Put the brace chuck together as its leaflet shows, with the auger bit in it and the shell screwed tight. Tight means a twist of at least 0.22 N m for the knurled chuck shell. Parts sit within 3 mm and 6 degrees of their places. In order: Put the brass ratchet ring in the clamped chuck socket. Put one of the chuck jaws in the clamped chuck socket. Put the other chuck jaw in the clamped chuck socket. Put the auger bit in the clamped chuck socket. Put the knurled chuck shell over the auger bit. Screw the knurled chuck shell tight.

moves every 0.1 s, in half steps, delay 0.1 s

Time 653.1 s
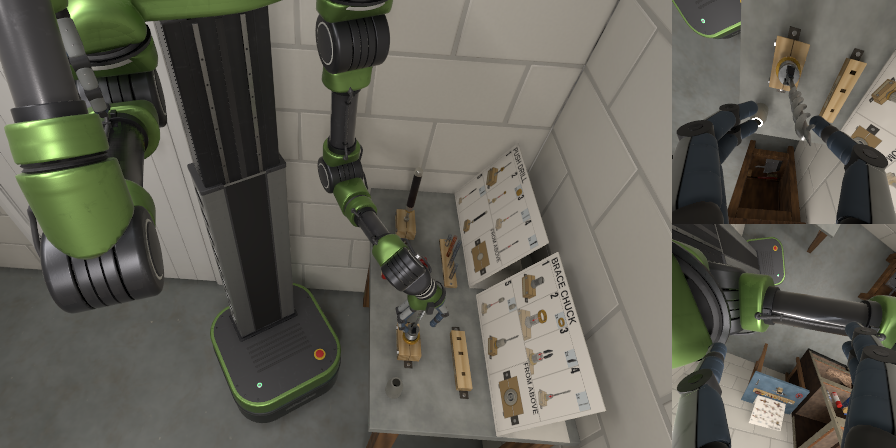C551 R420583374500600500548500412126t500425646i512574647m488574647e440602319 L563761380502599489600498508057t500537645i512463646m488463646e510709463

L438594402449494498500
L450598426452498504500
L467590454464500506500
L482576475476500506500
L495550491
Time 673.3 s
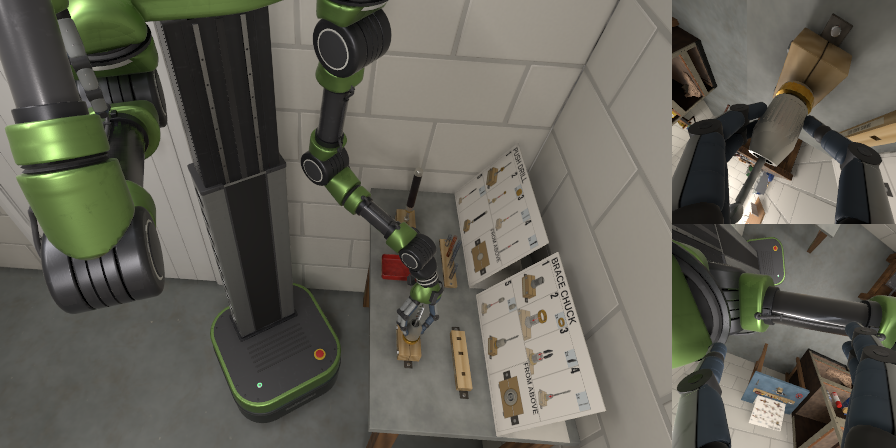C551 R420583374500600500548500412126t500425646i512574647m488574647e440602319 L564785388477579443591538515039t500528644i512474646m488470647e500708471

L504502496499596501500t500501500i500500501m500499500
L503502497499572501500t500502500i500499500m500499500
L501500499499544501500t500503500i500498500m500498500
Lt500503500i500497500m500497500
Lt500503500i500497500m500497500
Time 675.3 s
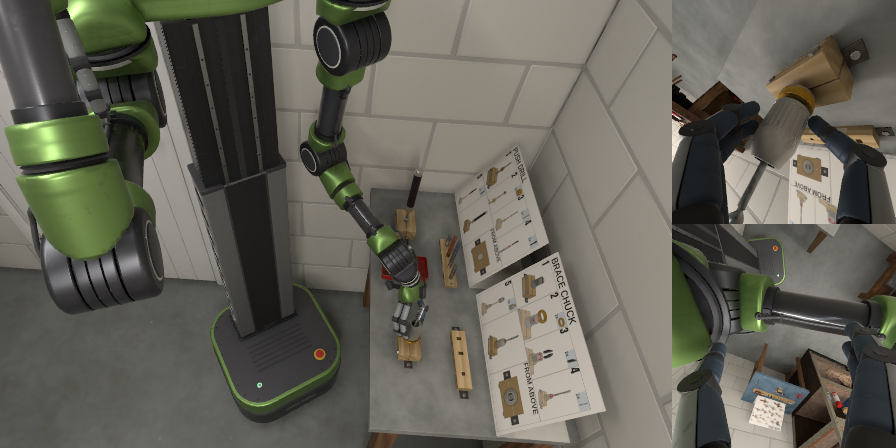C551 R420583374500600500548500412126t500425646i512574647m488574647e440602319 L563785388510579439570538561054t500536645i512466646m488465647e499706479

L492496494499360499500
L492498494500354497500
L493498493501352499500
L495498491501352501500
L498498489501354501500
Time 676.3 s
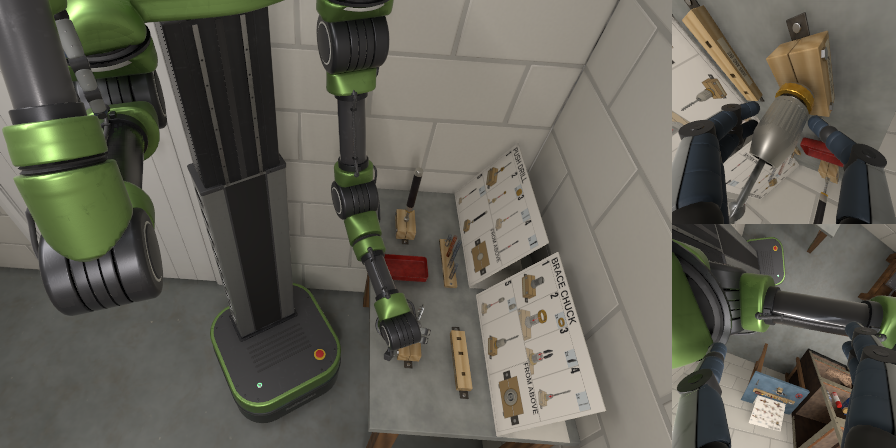C551 R420583374500600500548500412126t500425646i512574647m488574647e440602319 L563785386553578533418538542054t500536645i512466646m488465647e520705437

L511498498500352500500
L513498499500352500500
L513498502500354500500
L511498503499354501500
L511498506499356501500
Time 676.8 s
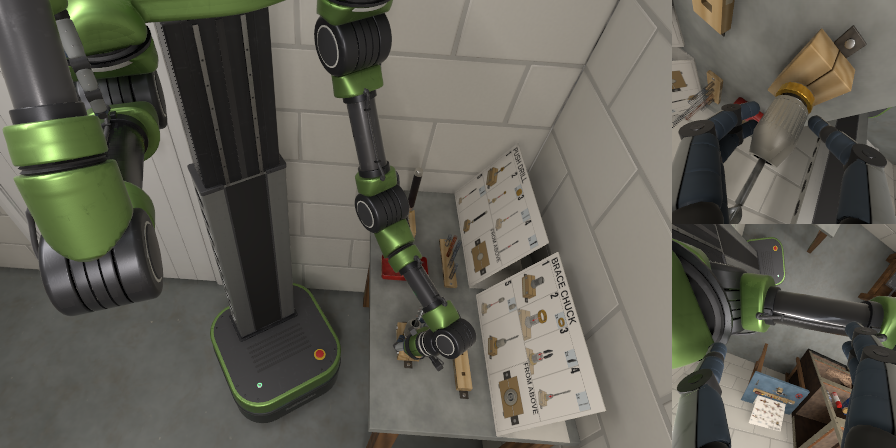C551 R420583374500600500548500412126t500425646i512574647m488574647e440602319 L564785386499578563422538451054t500536645i512466646m488465647e534698426

L511498509499354501500
L510498510499354499500
L507498513500356500500t500498500i500502500m500503500
L504498513500370500500t500495500i500505500m500505500
L501498510500392500500m500505500
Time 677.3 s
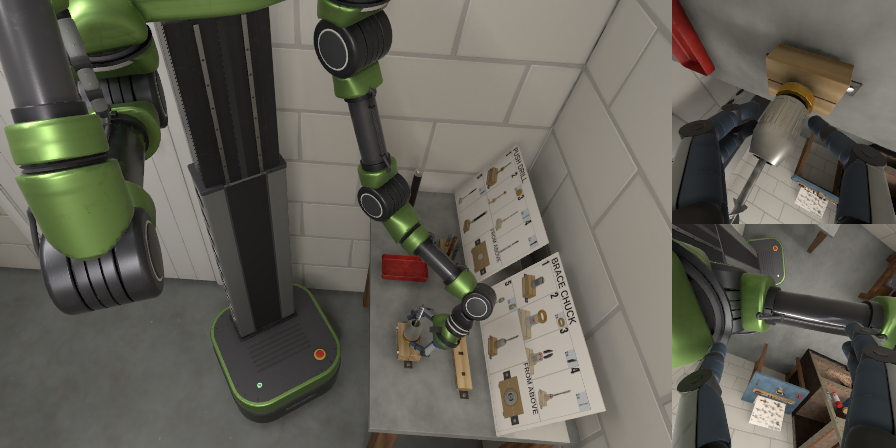C551 R420583374500600500548500412126t500425646i512574647m488574647e440602319 L565785387446578532501538408053t500535645i512466646m488465647e535703440

L500498506500426500500t500495500i500505500m500505500
Lt500501500i500505500m500501500
Lt500493498i500505499m500506498
Lt500483495i500511497m500514496
Lt500474491i500518495m500522494
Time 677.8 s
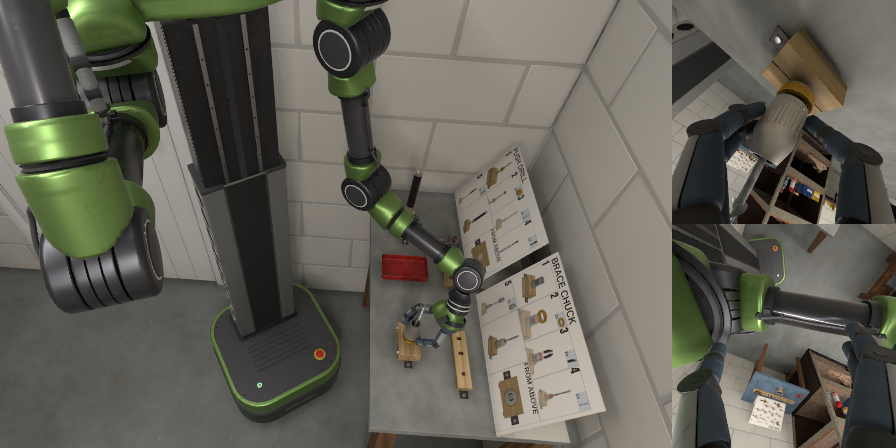C551 R420583374500600500548500412126t500425646i512574647m488574647e440602319 L565785387437578502545538419045t500532645i512472646m488468647e526707450

Li500518495m500522494
L500498503500510500500t500476492i500520494m500524493
L500498500500534500500
L499500496500566500500
L496500493500602500500
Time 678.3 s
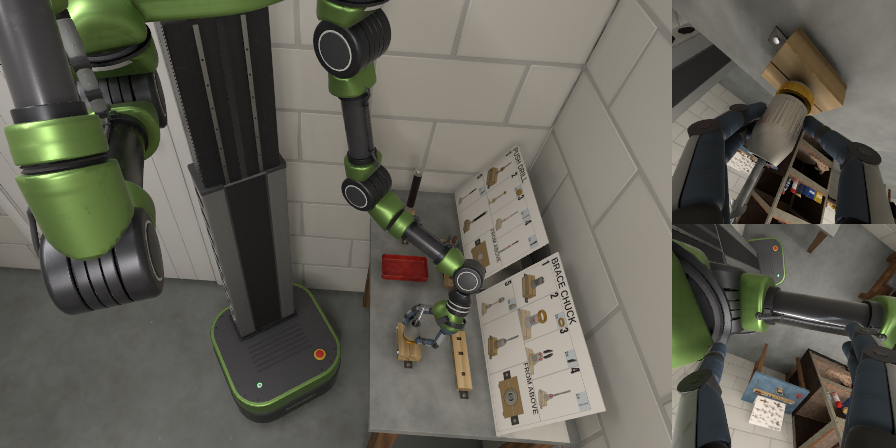C551 R420583374500600500548500412126t500425646i512574647m488574647e440602319 L565785387438578504542537417039t500528644i512474646m488470646e527707449

L495500491501626501500
L493500493501640501500
L490500493501644501500
L489500497500646500500
L487500498500646500500
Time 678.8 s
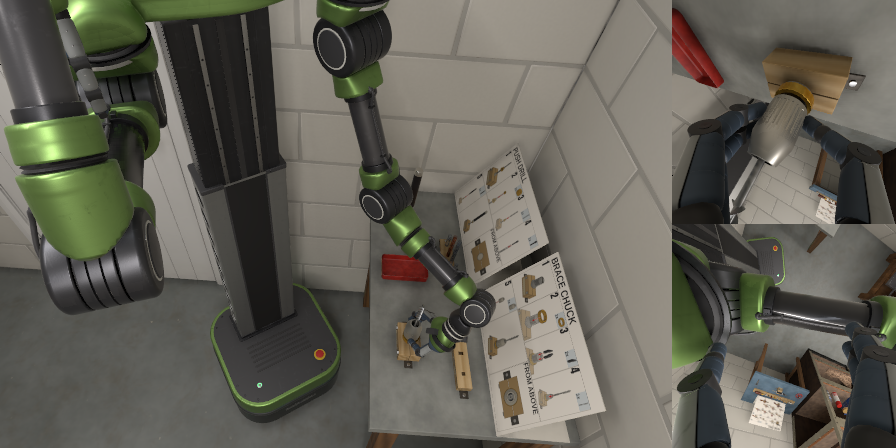C551 R420583374500600500548500412126t500425646i512574647m488574647e440602319 L564785386456578544477538410039t500528644i512474646m488470646e537700433

L487500501503646500500
L487500504503646500500
L489500505503646500500
L488500508501646499500
L490500510501646499500
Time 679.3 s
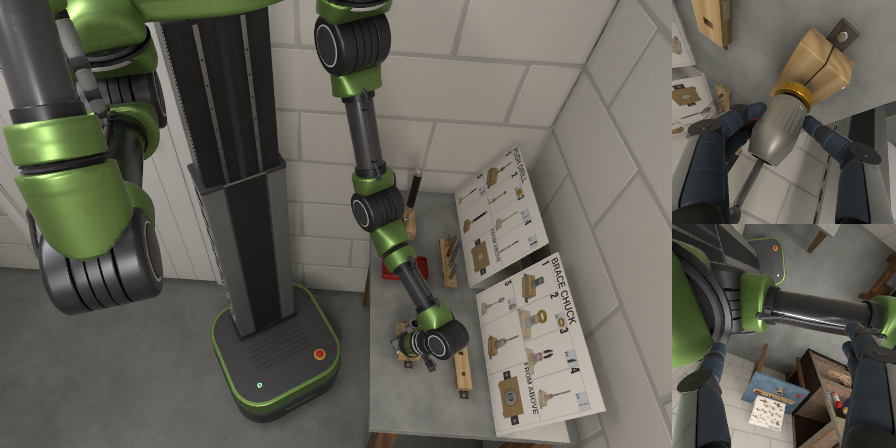C551 R420583374500600500548500412126t500425646i512574647m488574647e440602319 L563785386520579558409538480039t500528644i512474646m488470646e530700427

L493502513501646499500
L495502513501646499500
L497502514501646499500
L500500514500648497500
L502500514500648497500
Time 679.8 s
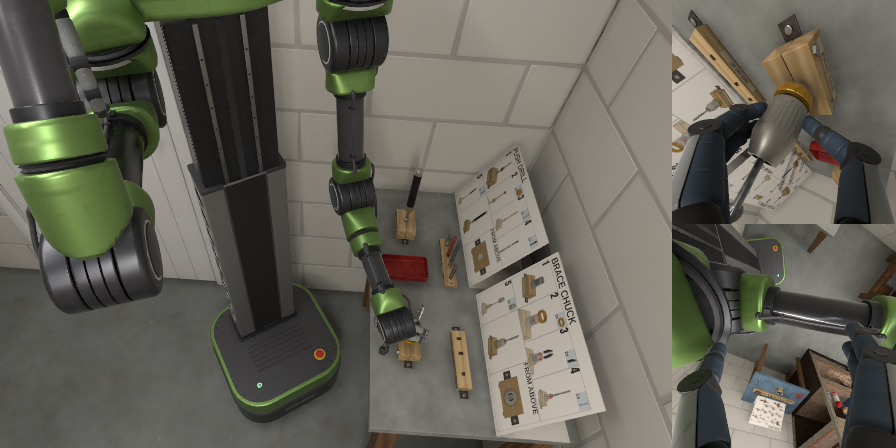C551 R420583374500600500548500412126t500425646i512574647m488574647e440602319 L562785387560579514435538566039t500528644i512474646m488470646e516707446

L505502514500648497500
L508502512500648497500
L510500510499648496500
L510500507499644496500
L508502506497632497500
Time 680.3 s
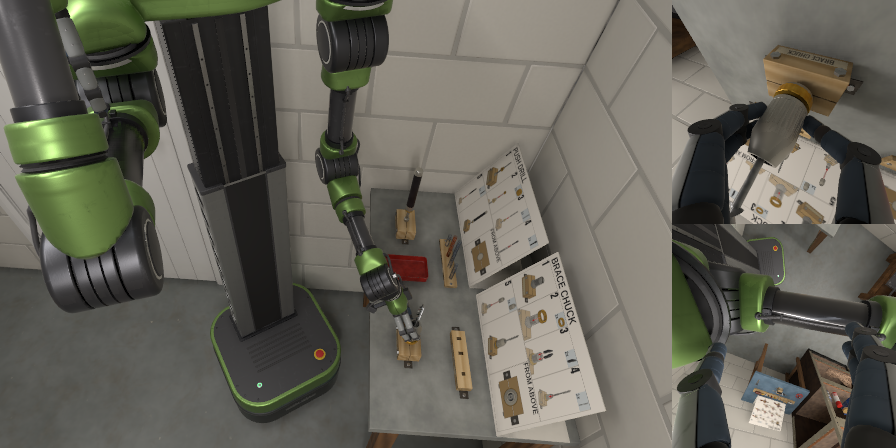C551 R420583374500600500548500412126t500425646i512574647m488574647e440602319 L563785388547579461513538592039t500528644i512474646m488470646e506708473

L508502503497620497500
L507502502497610497500
L507502502497604497500
L507502502499600499500
L507502499497600500500
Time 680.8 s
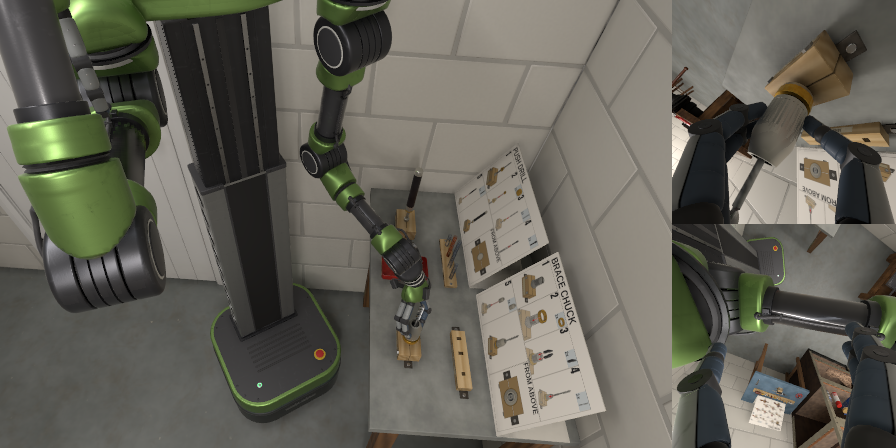C551 R421583374500600500548500412126t500425646i512574647m488574647e440602319 L564785388496579439582538543039t500528644i512474646m488470646e498707476

L507502499497602500500
L507502496497604500500t500482495i500515496m500518496
L507502496497602500500t500493499i500506499m500507499
L504500496497594500500t500501500i500499500m500499500
L503500497497568503500t500502500i500499500m500498500
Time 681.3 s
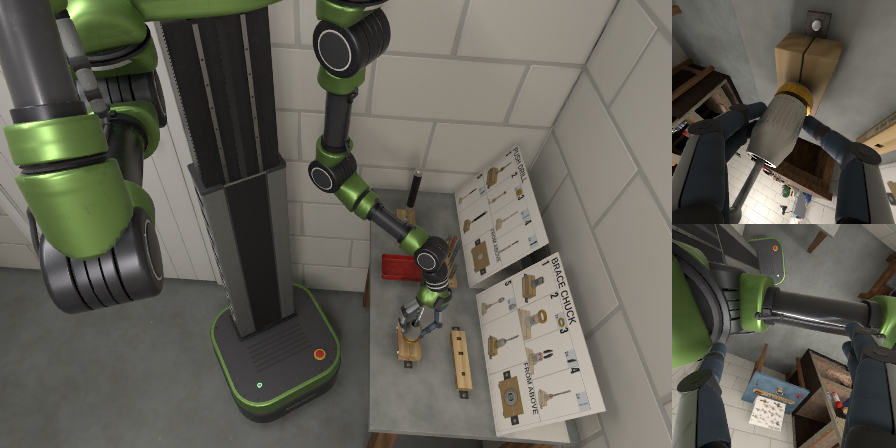C551 R420583374500600500548500412126t500425646i512574647m488574647e440602319 L565786388457579456591537480040t500528644i512473646m488469647e506709465

Lt500503500i500498500m500498500
Lt500504500i500497500m500497500
Li500497500
Lt500502500m500498500
Li500497500
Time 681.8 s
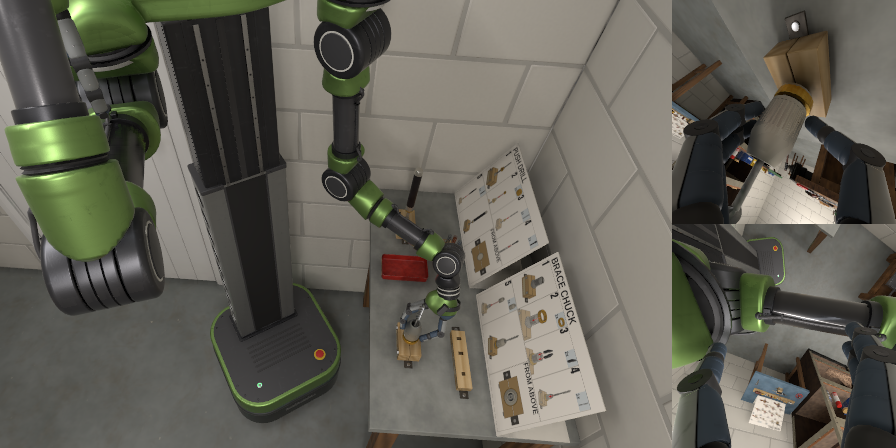C551 R420583374500600500548500412126t500425646i512574647m488574647e440602319 L565786388445578470580538454048t500533644i512469646m488465647e513709460

Lt500502501i500497500m500500499
L500500500500498500500
L497500503500476500500t500502501i500498500
L497500506500450500500
L493498510500422500500
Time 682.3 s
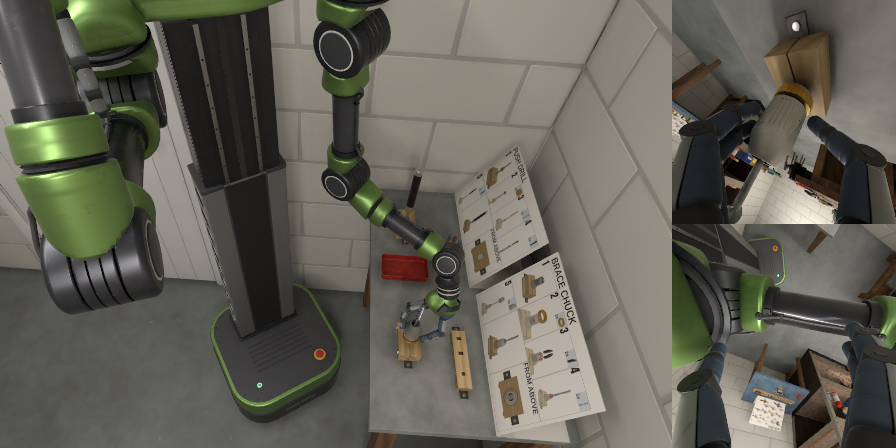C551 R420583374500600500548500412126t500425646i512574647m488574647e440602319 L565786387446578468581538456053t500535645i512466646m488465646e513709460

L493498510499406499500
L488498508499398499500
L490498507499398499500
L491496503499400499500
L493496501499400499500
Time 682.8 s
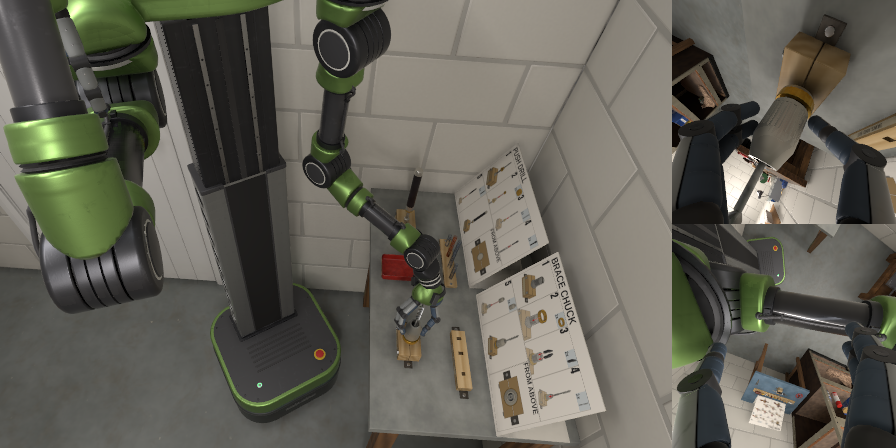C551 R420583374500600500548500412126t500425646i512574647m488574647e440602319 L564786389474578444592538510054t500536645i512465646m488465646e500708471

L494498500499398499500
L496498501499394499500
L496498501499386499500
L494496497499372499500
L493496496499362499500
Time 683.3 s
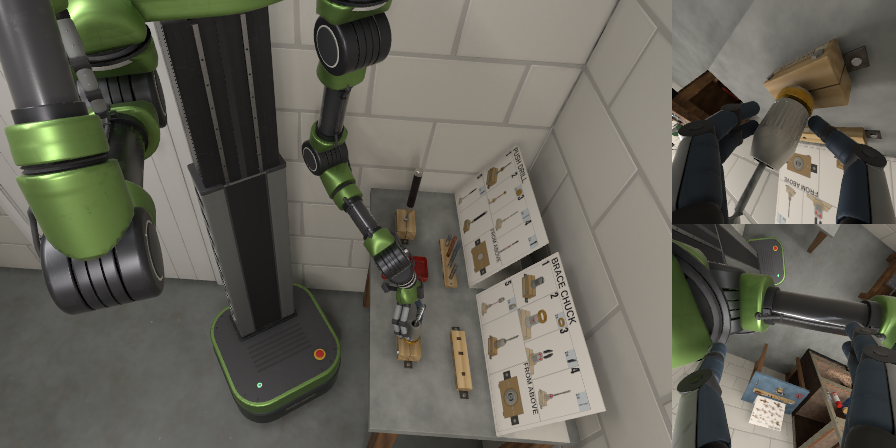C551 R420583374500600500548500412126t500425646i512574647m488574647e440602319 L563786388517579441563538568054t500536645i512465646m488465646e500706479

L493496493500356497500
L493498493501354499500
L493498490500354500500
L495498489501354501500
L498498489500352503500
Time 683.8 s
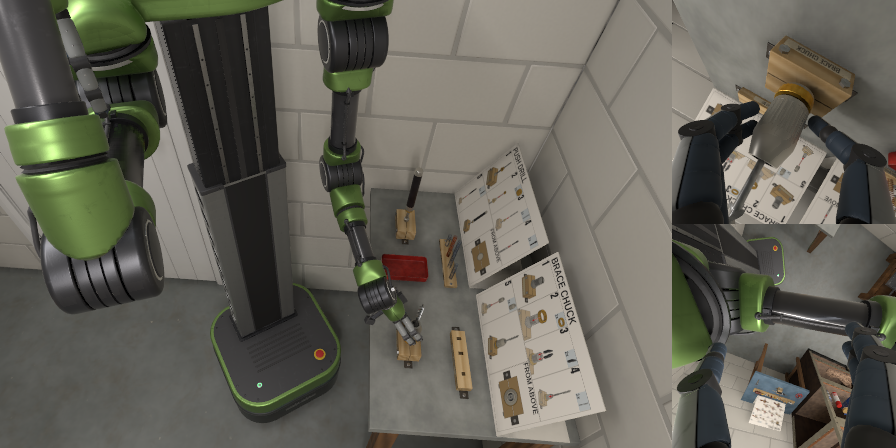C551 R420583374500600500548500412126t500425646i512574647m488574647e440602319 L563786388558578475488538592054t500536645i512465646m488465646e511709462

L502496490500352503500
L505496490500352503500
L506496492500354503500
L510498493499354501500
L511498495500354500500
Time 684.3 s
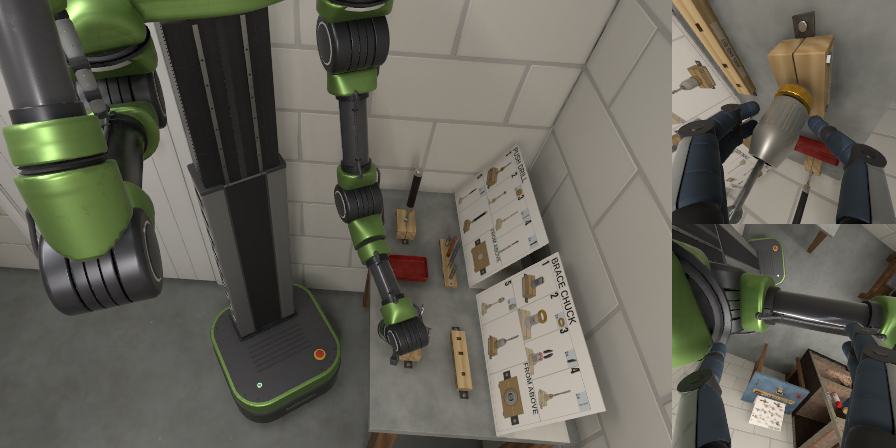C551 R420583374500600500548500412126t500425646i512574647m488574647e440602319 L563786386548578541412538529054t500536645i512465646m488465646e522704434

L513498499500354500500
L511496500499354501500
L513498505499354501500
L513498505499354501500
L511498509500354500500
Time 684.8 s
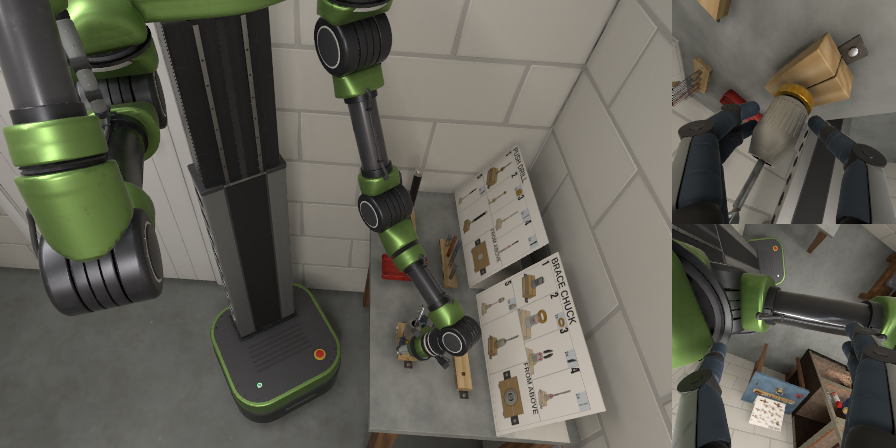C551 R420583374500600500548500412126t500425646i512574647m488574647e440602319 L564786386490578562429538440054t500536645i512465646m488465646e536698426

L510498510500354500500
L508498512499356499500
L505498511499366499500t500495500i500505500m500504500
L502498511500384500500
L500496508499414501500t500495500m500504500
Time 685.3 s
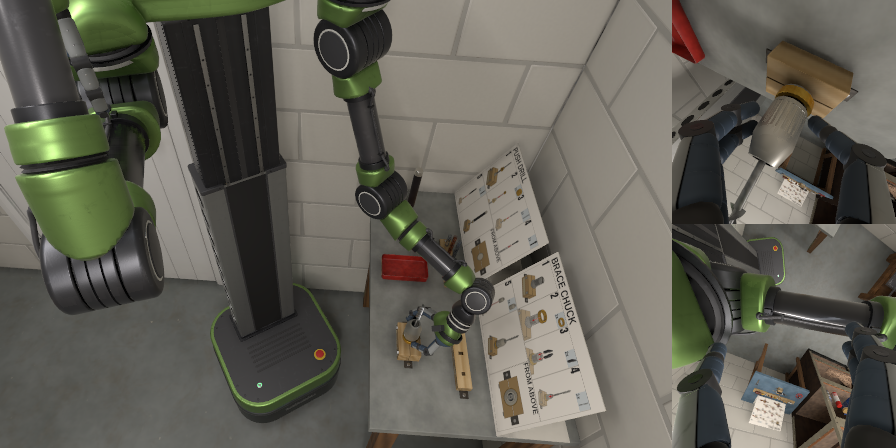C551 R420583374500600500548500412126t500425646i512574647m488574647e440602319 L565786387445578530504538408053t500536645i512465646m488465646e533704442

L498498504500450500500t500495500i500505500m500499500
Lt500499500i500501500m500499500
Lt500491498i500506499m500508499
Lt500481494i500513497m500516497
Lt500474490i500520494m500522495
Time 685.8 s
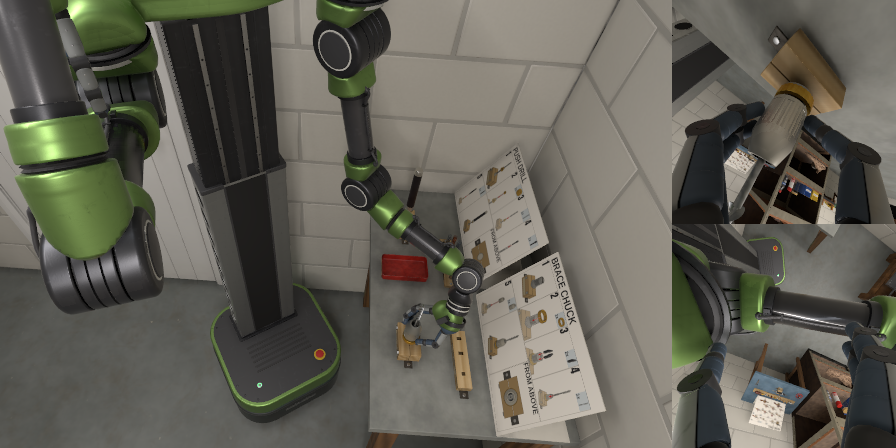C551 R420583374500600500548500412126t500425646i512574647m488574647e440602319 L565785387438578501546538420044t500530645i512471646m488467646e526707450

hold
Lt500475491i500521494m500523494
L499498501500514500500
L499498499500540500500
L497500497501574501500
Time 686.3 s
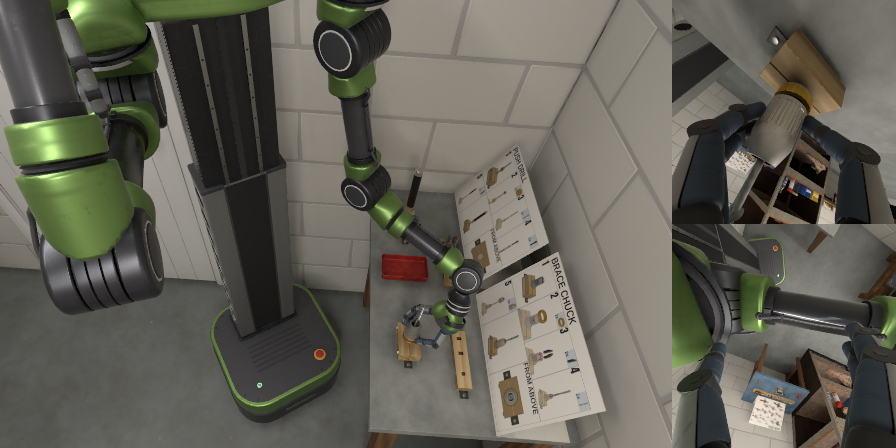C551 R420583374500600500548500412126t500425646i512574647m488574647e440602319 L565786387438579502545537419040t500527644i512473646m488469646e526707450

L496502493501606501500
L493502493501628501500
L492500494501642501500
L490500495501646501500
L489500497501646501500
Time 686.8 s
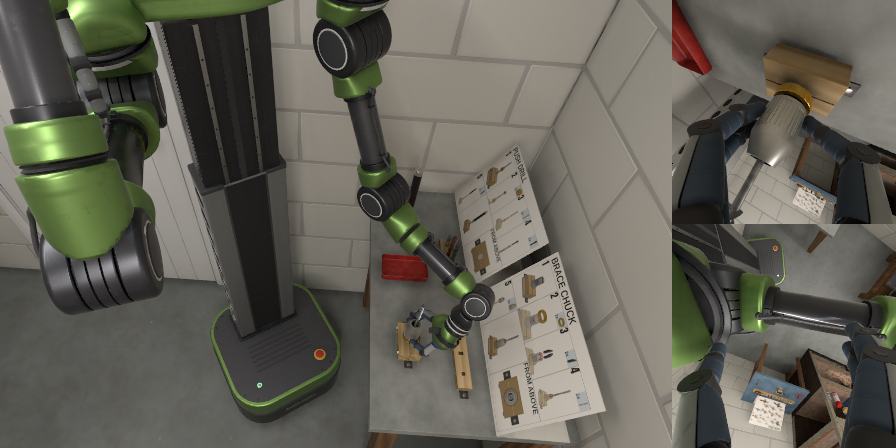C551 R420583374500600500548500412126t500425646i512574647m488574647e440602319 L564786386454579541484538409040t500527644i512473646m488469646e537701436

L489500500501646501500
L489500502500646500500
L489500505500646500500t500477492i500520494
L490502507501646499500
L491502508501646499500
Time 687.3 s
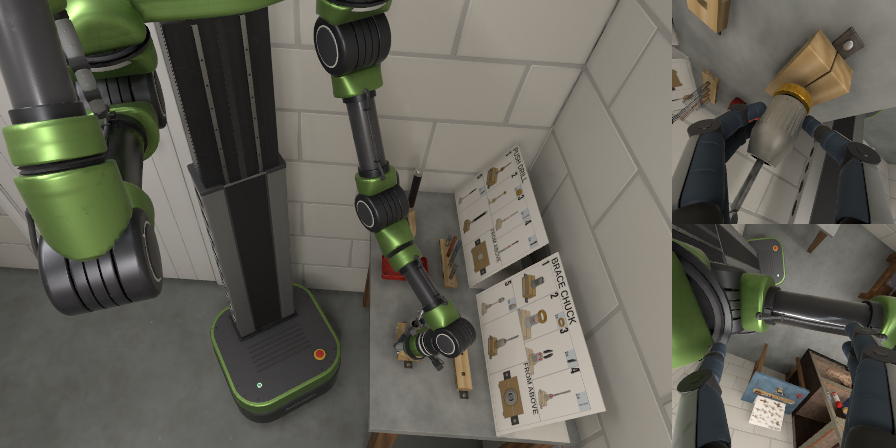C551 R420583374500600500548500412126t500425646i512574647m488574647e440602319 L563786386510579561414538466039t500527644i512473646m488469646e532699426

L493502510501646499500
L494502511501646499500
L497502514501648499500
L500502514501648499500
L502502514500648497500
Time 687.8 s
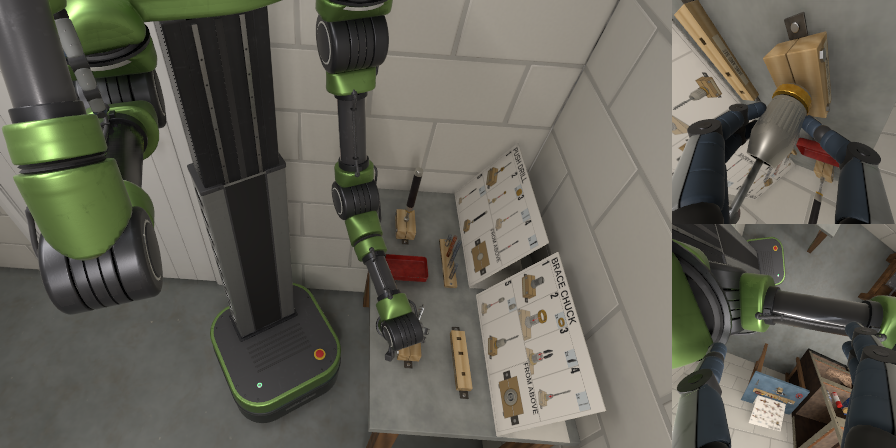C551 R420583374500600500548500412126t500425646i512574647m488574647e440602319 L562786387557579524425538555039t500527644i512473646m488469646e518706442

L504502513500646497500
L507502513500646497500
L510500510500648497500
L511502509499648496500
L510500507497642497500
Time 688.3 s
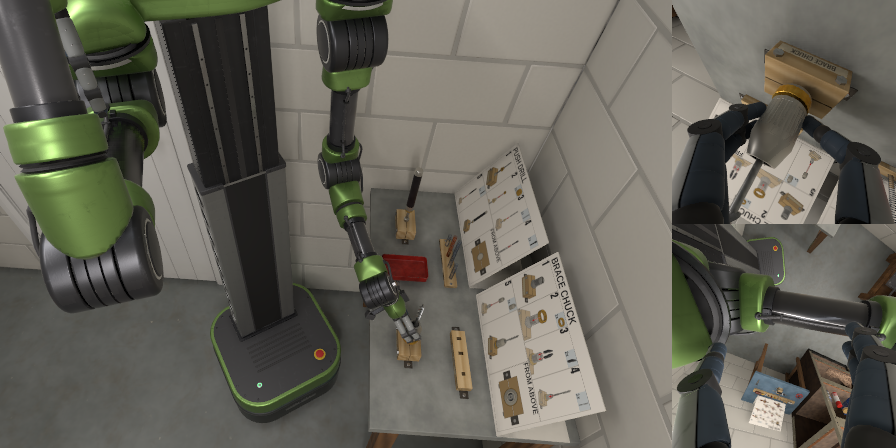C551 R420583374500600500548500412126t500425646i512574647m488574647e440602319 L563786388550579464506538592039t500527644i512473646m488469646e508708470

L510502505497630497500
L508502503497618497500
L507502502497610497500
L507502499497604497500
L507502499496600498500
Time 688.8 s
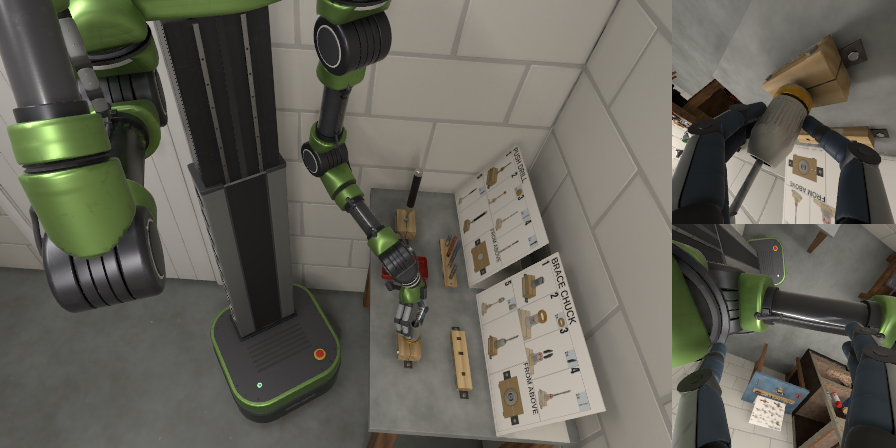C551 R420583374500600500548500412126t500425646i512574647m488574647e440602319 L564786388507579439572538558039t500528644i512473646m488469646e499707477

L507502499496598498500
L507502496497600500500
L507502496497602500500t500482495i500515496m500517496
L506502495497600500500t500494499i500505499m500506499
L504502496497590500500t500501500i500499500m500499500
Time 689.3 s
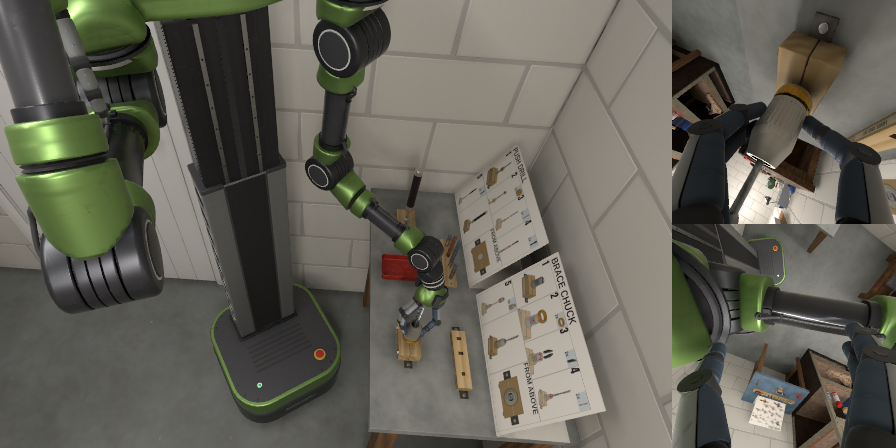C551 R420583374500600500548500412126t500425646i512574647m488574647e440602319 L564786388467579448593538498039t500528644i512473646m488469646e504708467

L503500497499564501500t500502500i500498500m500498500
Lt500503500i500498500m500497500
L500498500499514501500t500504500i500497500m500497500
Lm500497500
Li500496500m500499500
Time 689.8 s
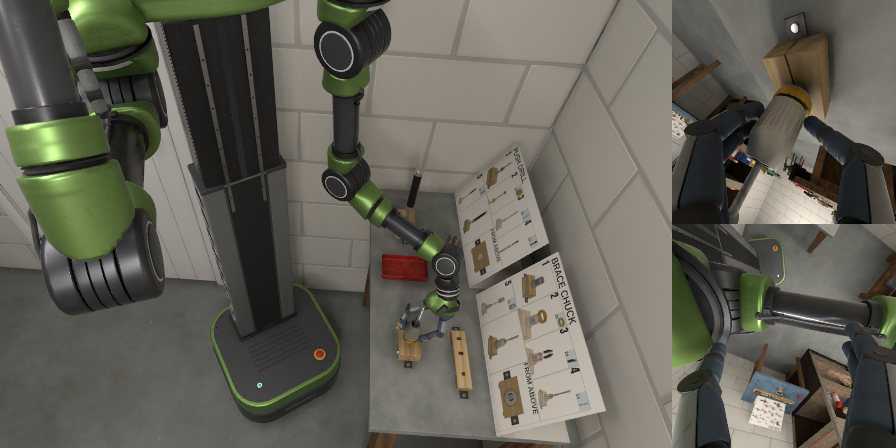C551 R420583374500600500548500412126t500425646i512574647m488574647e440602319 L565787387446578470580538454047t500531644i512470646m488465647e513709460

Lt500502501
L498498504500484500500t500502501i500497500m500501500
L497500506500460500500t500502501
L494500508500432500500
L493498507500412500500
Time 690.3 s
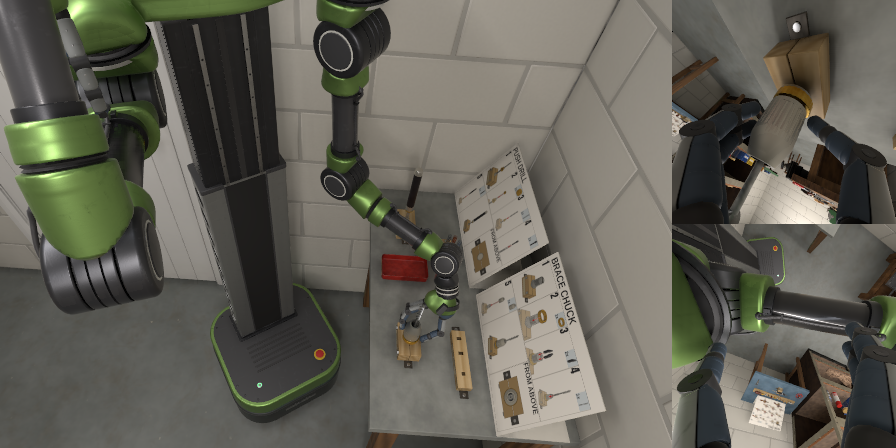C551 R420583374500600500548500412126t500425646i512574647m488574647e440602319 L565786388448578466583538459053t500535645i512466646m488465647e512709461

L491498508500402500500t500501500
L490498507499398499500
L490498504499398499500
L491496503499400499500
L494496500499398499500
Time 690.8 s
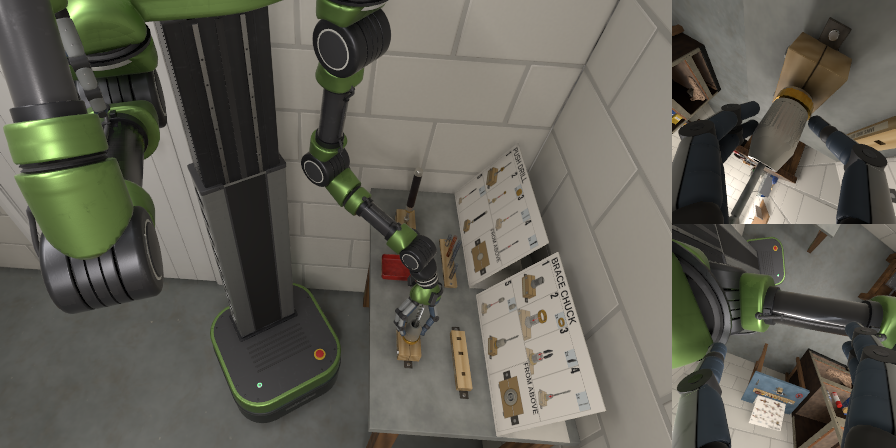C551 R420583374500600500548500412126t500425646i512574647m488574647e440602319 L564787388475579444592538512054t500536645i512466646m488465647e499707472

L496498501499394499500
L496496501497388497500
L494496500497378497500
L493496496499366499500
L493496493499356499500
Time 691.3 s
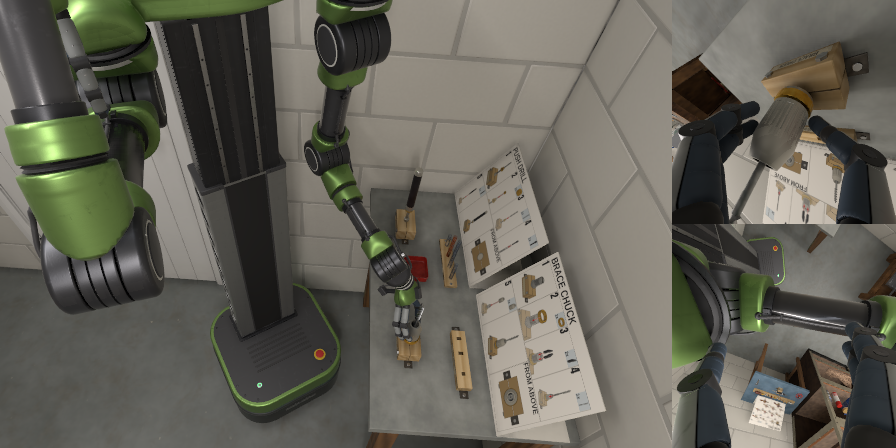C551 R420583374500600500548500412126t500425646i512574647m488574647e440602319 L563786388519579441561538570054t500536645i512466646m488465647e502707479

L493498493501352499500
L493498490501352499500
L495498489501352501500
L498498489500352503500
L500498489500350503500
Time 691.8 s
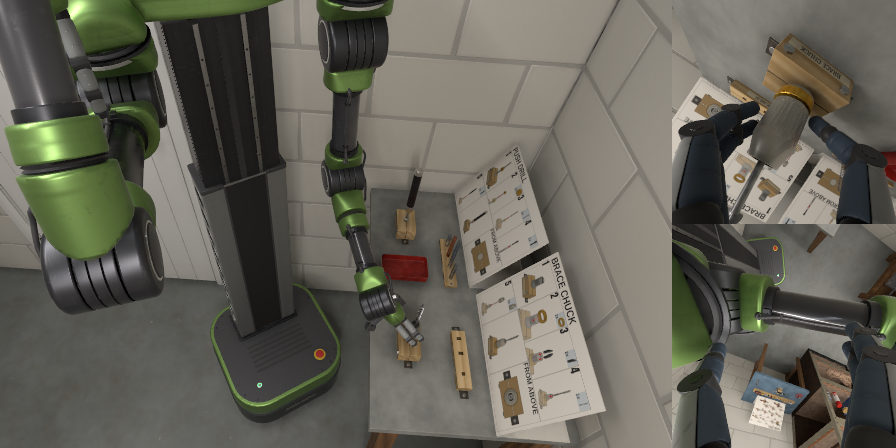C551 R420583374500600500548500412126t500425646i512574647m488574647e440602319 L563786387562577489467539586054t500536645i512465646m488465647e512709457

L505498490500350503500
L506496492501350501500
L509496495500352500500
L510496496500352500500
L511498498499352501500
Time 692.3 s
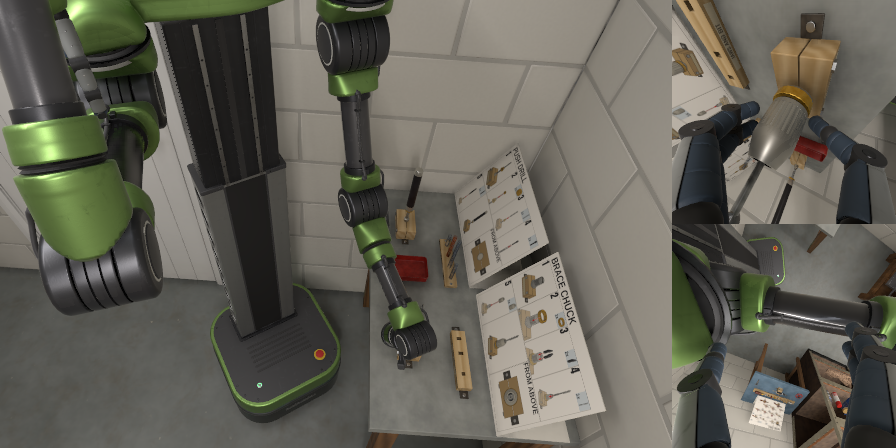C551 R420583374500600500548500412126t500425646i512574647m488574647e440602319 L563786386541578548409538515054t500536645i512465646m488465647e524702430

L513496499499352501500
L513498502499352501500
L513498505500352500500
L511498509500352500500
L510498510499352499500
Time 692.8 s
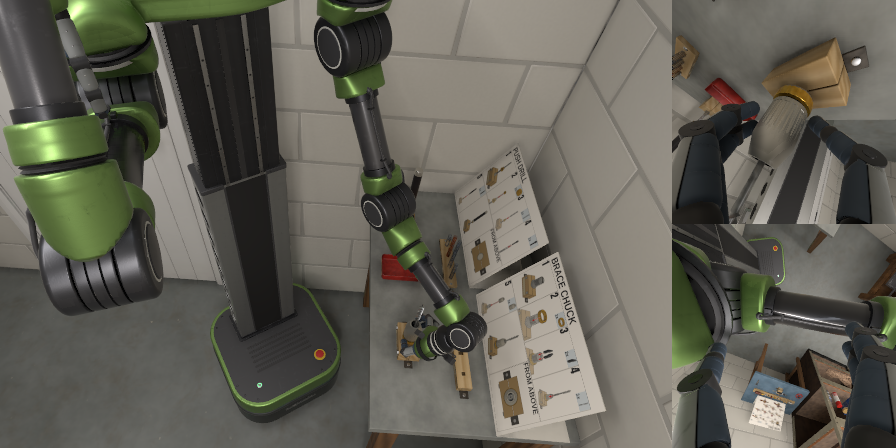C551 R420583374500600500548500412126t500425646i512574647m488574647e440602319 L564786386480578559440538430054t500536645i512465646m488465647e538698427

L508498512499352499500
L505498511499356499500t500496500i500504500m500504500
L502498511499372501500t500495500i500505500m500505500
L501498510499396501500t500495500m500505500
L500498506499432501500t500495500i500505500m500499500
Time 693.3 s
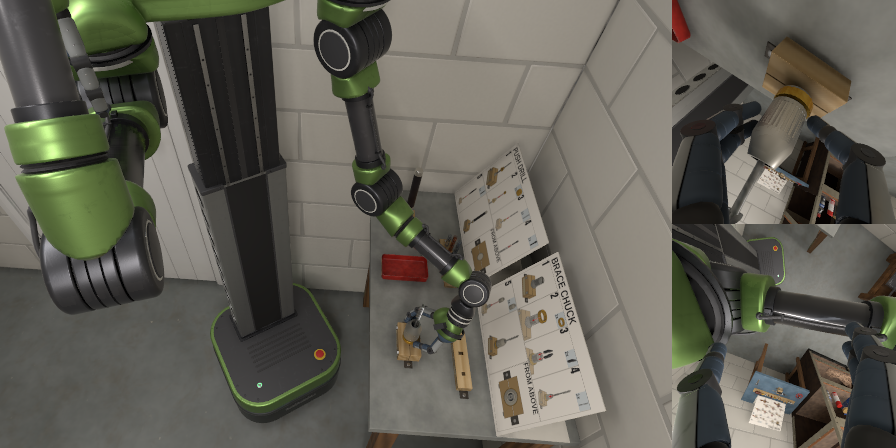C551 R420583374500600500548500412126t500425646i512574647m488574647e440602319 L565786387439578514528538412049t500534645i512468646m488467647e531705446

L500498503t500500501i500501500m500501500
Lt500491498i500506499m500509498
Lt500481494i500513497m500518496
Lt500474490i500519494m500523494
Lt500476491
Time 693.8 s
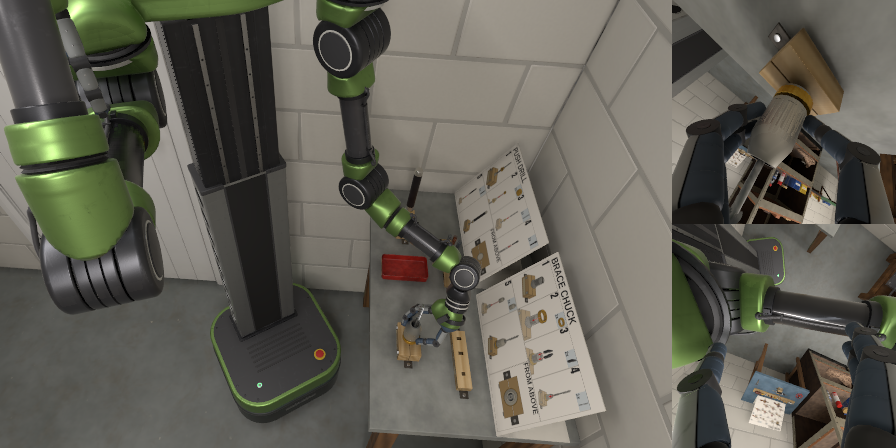C551 R420583374500600500548500412126t500425646i512574647m488574647e440602319 L565786387437578495553538424041t500528645i512472646m488468647e525707452

L499498501501514499500t500476491i500520494m500524493
L499498499501540499500
L497500494501576499500t500477492
L496502493501608501500
L493502490501632501500
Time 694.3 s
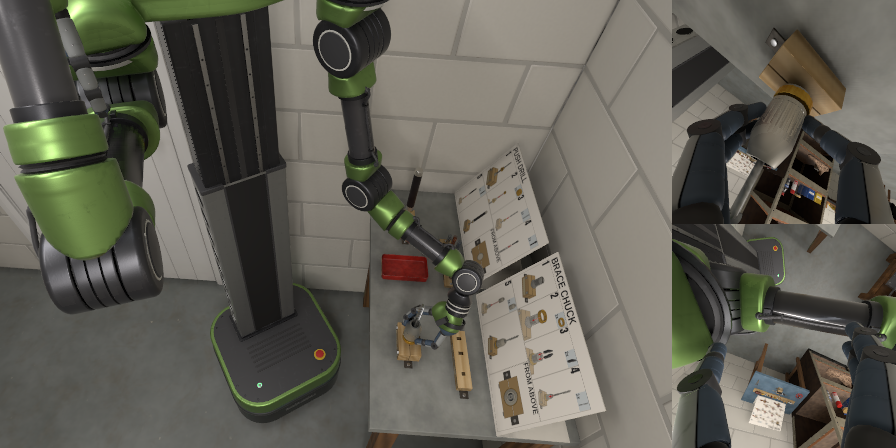C551 R420583374500600500548500412126t500425646i512574647m488574647e440602319 L565786387439579506539537416039t500527644i512473646m488469647e528706448

L490500490501642501500
L487500493501648501500
L487500495501648501500
L484500498503648500500
L484500501503648500500
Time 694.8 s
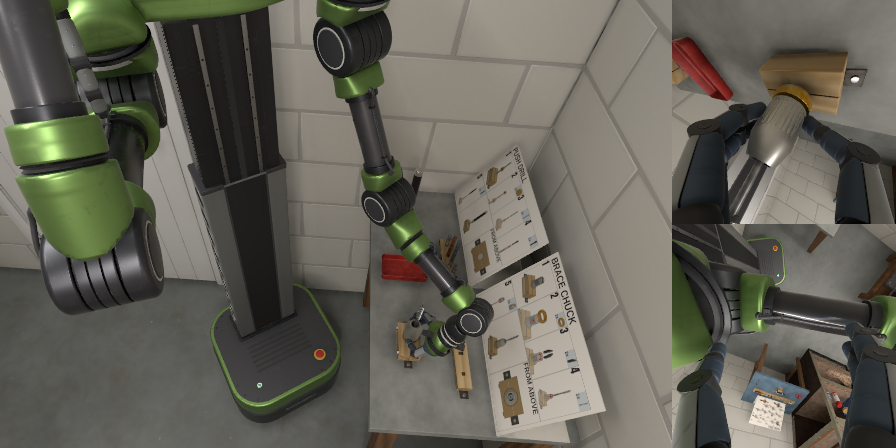C551 R420583374500600500548500412126t500425646i512574647m488574647e440602319 L564786386470578554454538420039t500527644i512473646m488469647e538699430

L484500504503648500500
L484500507503648500500
L487500510503648500500
L488502511501648499500t500478493m500523494
L491502514501648499500
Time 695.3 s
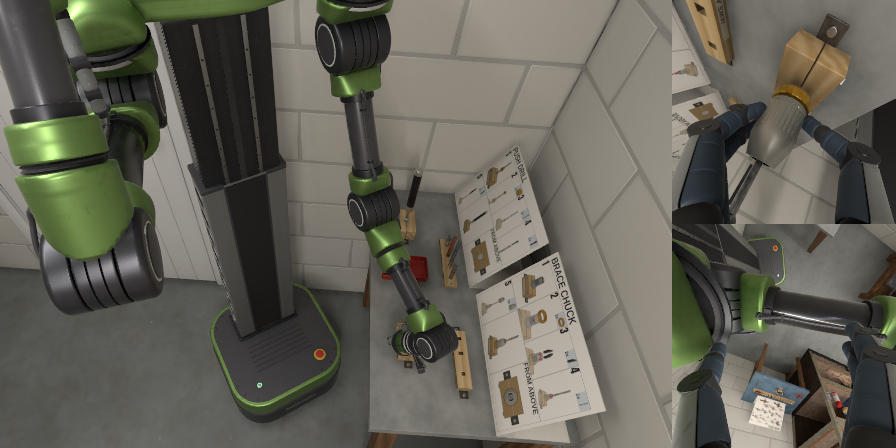C551 R420583374500600500548500412126t500425646i512574647m488574647e440602319 L563787386531578554407538498039t500527644i512473646m488469647e527701428

L492500515501648499500
L495500515501648499500
L499502517500648497500
L501502516500648497500
L504500516500650497500
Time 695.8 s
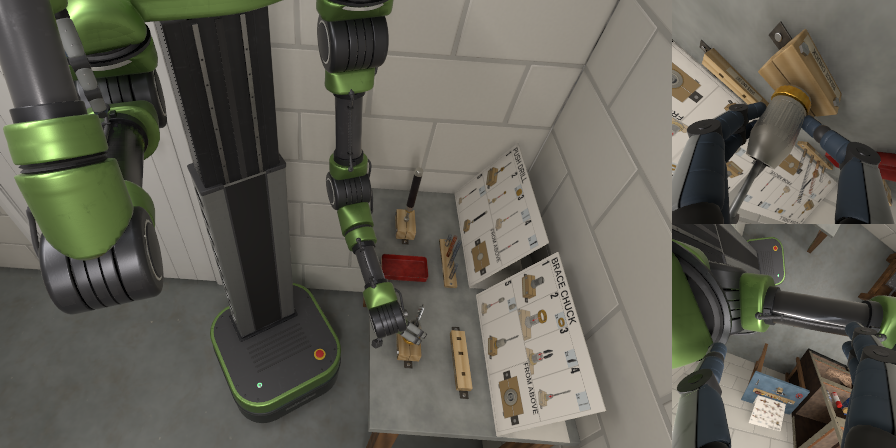C551 R420583374500600500548500412126t500425646i512574647m488574647e440602319 L562787387561578508442538573039t500527644i512473646m488469647e514708451

L507500513500650497500
L508500512500650497500
L510500510500644497500
L510502507497632497500
L508502506497620497500t500479494i500518495m500522494
